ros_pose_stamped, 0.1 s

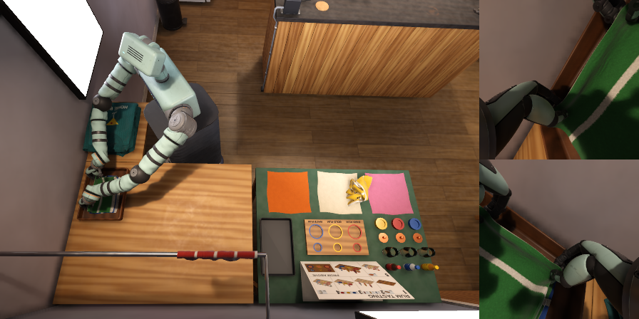R 573 43 40, 9 23 -97, 83 -55 -5, 1, tips 14 36 102, 19 49 105, 3 50 105. L 664 181 38, 9 24 -97, -83 55 5, 1, tips 14 -36 103, 17 -50 105, 3 -49 105. Base. Camera 199 838 1495, -24 -28 -93, -83 56 4
right_pose: {position: {x: 0.5733, y: 0.0428, z: 0.0395}, orientation: {x: -0.876, y: -0.467, z: -0.095, w: 0.080}}
right_gripper: {position: 0.0005}
right_thumb: {thumb_x: 0.0136, thumb_y: 0.0361, thumb_z: 0.1023}
right_index: {index_x: 0.0187, index_y: 0.0488, index_z: 0.1047}
right_middle: {middle_x: 0.0031, middle_y: 0.0496, middle_z: 0.1047}
left_pose: {position: {x: 0.6639, y: 0.1806, z: 0.0385}, orientation: {x: -0.465, y: 0.876, z: 0.083, w: 0.098}}
left_gripper: {position: 0.0005}
left_thumb: {thumb_x: 0.0142, thumb_y: -0.0365, thumb_z: 0.1026}
left_index: {index_x: 0.0171, index_y: -0.0499, index_z: 0.1051}
left_middle: {middle_x: 0.0030, middle_y: -0.0492, middle_z: 0.1045}
base: {forward: 0.0000, left: 0.0000, turn_left: 0.000}

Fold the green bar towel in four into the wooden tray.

right_pose: {position: {x: 0.5747, y: 0.0419, z: 0.0402}, orientation: {x: -0.876, y: -0.467, z: -0.095, w: 0.080}}
right_gripper: {position: 0.0000}
right_thumb: {thumb_x: 0.0141, thumb_y: 0.0431, thumb_z: 0.0993}
right_index: {index_x: 0.0174, index_y: 0.0419, index_z: 0.1022}
right_middle: {middle_x: 0.0041, middle_y: 0.0466, middle_z: 0.1031}
left_pose: {position: {x: 0.6655, y: 0.1794, z: 0.0381}, orientation: {x: -0.464, y: 0.877, z: 0.085, w: 0.094}}
left_gripper: {position: 0.0021}
left_thumb: {thumb_x: 0.0132, thumb_y: -0.0314, thumb_z: 0.1036}
left_index: {index_x: 0.0175, index_y: -0.0494, index_z: 0.1046}
left_middle: {middle_x: 0.0035, middle_y: -0.0507, middle_z: 0.1051}
base: {forward: 0.0000, left: 0.0000, turn_left: -0.001}
